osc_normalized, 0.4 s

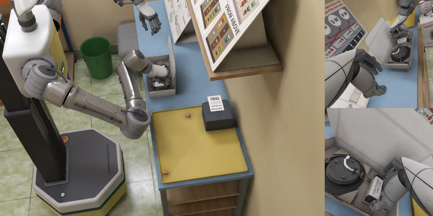R 554 13 829, 0 5 -100, 100 -5 0, 52, tips 11 4 134, 17 94 136, 7 48 68, -11 47 60. L 542 306 934, 5 -7 -100, -63 77 -9, 40, tips 14 -23 134, 25 -79 136, 6 -79 136, -11 -79 132. Base. Camera 455 -1254 2170, 5 64 -77, 99 -15 -6

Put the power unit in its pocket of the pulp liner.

[0.000, 0.000, 0.000, 0.000, 0.000, 0.000, -0.01, -0.006, -0.098, -0.001, -0.004, 0.097, 0.002, 0.000, 0.000, 0.000, 0.000, 0.000, 0.000, 0.000, 0.000, 0.000, 0.000, 0.000, 0.000, 0.23, 0.000, 0.000, 0.000, 0.000, 0.000, 0.000, 0.000, 0.000, 0.000, 0.000, 0.000, 0.000, 0.000, 0.000, 0.000]
